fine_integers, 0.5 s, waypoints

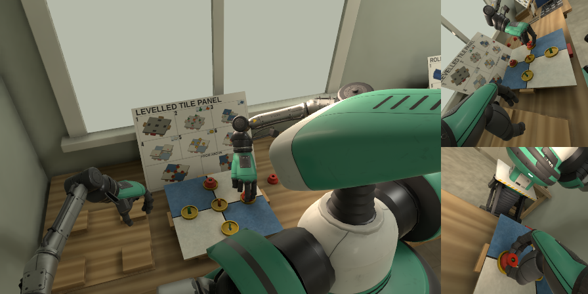R 412 -87 82, 0 0 -100, -87 49 0, 23, tips 15 26 124, 24 62 125, 6 65 125, -10 43 56, -22 41 51. L 475 250 130, 1 0 -100, -36 93 0, 42, tips 15 -18 125, 23 -75 126, 7 -75 125, -10 -40 66, -21 -40 59. Base. Camera -136 375 798, 67 -44 -60, -55 -84 0
41175,-8727,8193,15847,-27094,3,2284,1534,2587,12450,2354,6241,12507,567,6502,12516,-994,4252,5629,-2188,4144,5128,47535,25031,12975,-5660,30799,33,4228,1517,-1796,12466,2346,-7519,12567,657,-7528,12525,-1015,-3996,6567,-2125,-3953,5908,0,0,0

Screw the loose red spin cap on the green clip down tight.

41557,-8817,7934,-207,-31468,-64,793,1753,4348,11952,2215,5499,12288,583,5424,12134,-1005,4235,5631,-2153,4145,5125,47571,25020,12962,-5660,30802,50,4219,1558,-1814,12465,2343,-7525,12565,608,-7565,12510,-1021,-3987,6563,-2165,-3965,5828,1,-3,-1
